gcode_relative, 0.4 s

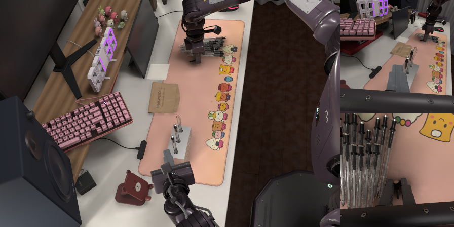R 552 -444 766, 0 0 -100, -36 93 0, 15. L 536 92 935, 41 -85 -34, -90 -43 0, 0. Base. Camera 309 517 1837, 23 -52 -82, -97 -22 -13

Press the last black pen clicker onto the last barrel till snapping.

T1 G91 G1 X-0.1 Y-0.3 Z-0.1 A0.0 B0.0 C0.0 S0.0
